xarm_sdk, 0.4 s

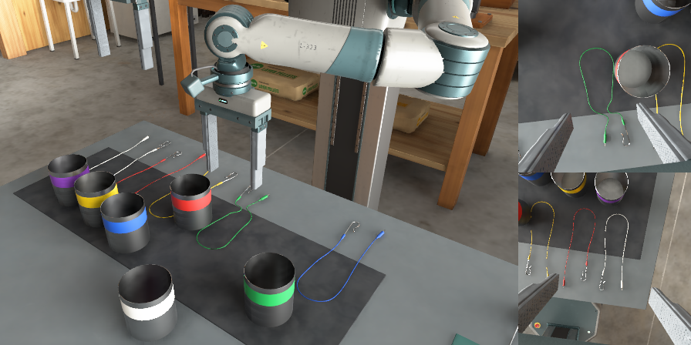R 618 -222 251, 0 0 -100, 0 -100 0, 128. L 661 105 106, 1 -1 -100, 3 -100 1, 91. Camera 1197 556 555, -68 -50 -54, -59 81 0
right.set_servo_cartesian([617.7, -222.3, 251.3, 180.0, 0.1, 0.0])
right.set_gripper_position(850)
left.set_servo_cartesian([660.6, 104.8, 106.3, 179.7, -0.5, 1.6])
left.set_gripper_position(603)

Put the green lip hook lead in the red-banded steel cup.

right.set_servo_cartesian([618.0, -222.7, 250.9, 179.9, 0.0, 0.0])
left.set_servo_cartesian([656.5, 112.1, 104.9, 179.6, 0.0, 1.9])
